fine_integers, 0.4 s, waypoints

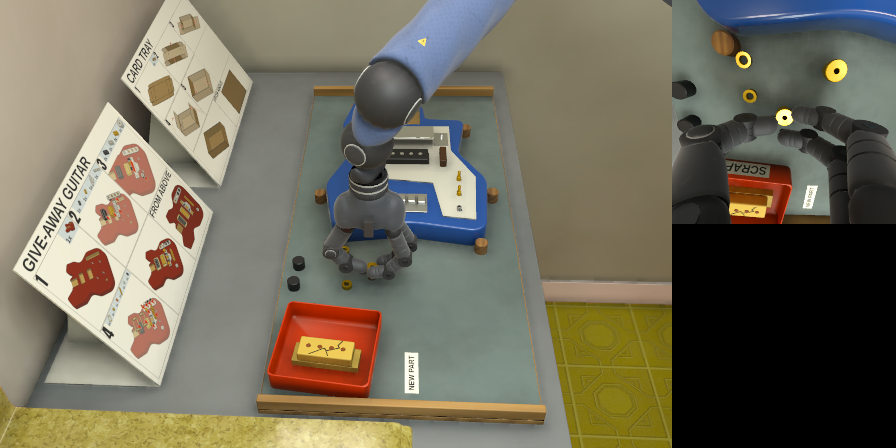R 771 -41 37, -1 0 -100, -96 -29 1, 7, tips 0 -19 159, 15 18 161, -15 3 158. Base. Camera 490 762 911, 29 -68 -67, -93 -35 -5
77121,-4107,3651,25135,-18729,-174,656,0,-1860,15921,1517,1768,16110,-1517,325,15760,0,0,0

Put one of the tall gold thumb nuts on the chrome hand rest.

77139,-4321,8127,25220,-18624,-199,0,0,-1220,15606,1517,1018,15725,-1517,374,15779,-2,-3,1
